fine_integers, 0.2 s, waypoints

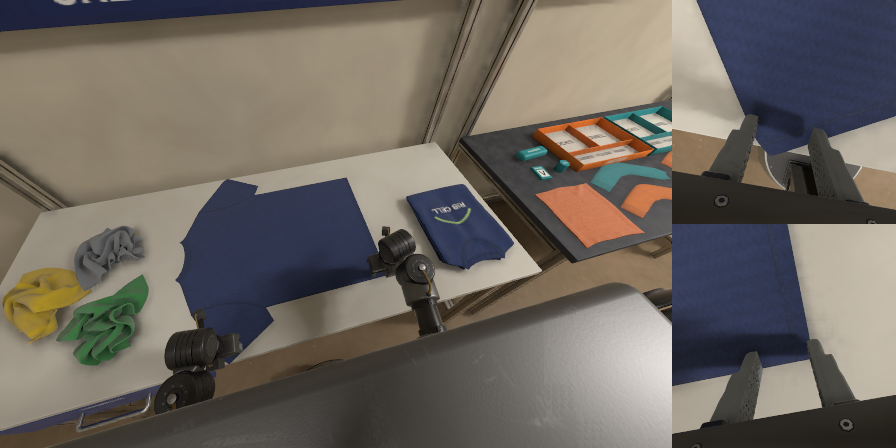R 420 -250 846, 13 0 -99, 2 -100 0, 42. L 299 246 846, 13 0 -99, 2 -100 0, 47. Base. Head -14 54. Camera 120 -18 1601, 57 -14 -81, -25 -97 0
42022,-25009,84637,-31321,-329,-2031,4194,29916,24556,84630,-31329,-300,-2027,4671,0,0,0,-2495,9481

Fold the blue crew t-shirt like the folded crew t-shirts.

41944,-24976,84029,-31321,-313,-2140,4194,30034,24528,84022,-31337,-294,-2070,4671,8,0,-2,-2486,9483
